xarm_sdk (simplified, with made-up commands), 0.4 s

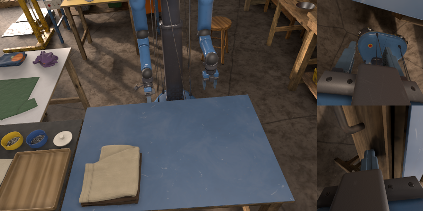R 432 -207 762, 72 -1 -69, 69 -1 72, 0. L 386 208 848, 1 1 -100, 4 -100 -1, 60. Base. Camera 1573 -95 1911, -70 -3 -71, 4 100 -8
right.set_servo_cartesian([431.7, -206.8, 761.7, 134.0, -0.1, 89.4])
right.set_gripper_position(0)
left.set_servo_cartesian([385.8, 208.0, 848.0, -179.6, -0.5, 2.2])
left.set_gripper_position(540)
base.move(0.0, 0.0, 0.0)

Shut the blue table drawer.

right.set_servo_cartesian([442.8, -205.1, 764.4, 133.2, -0.3, 89.4])
left.set_servo_cartesian([386.5, 208.2, 847.5, -179.6, -0.4, 2.2])
base.move(0.0, -0.1, 0.0)
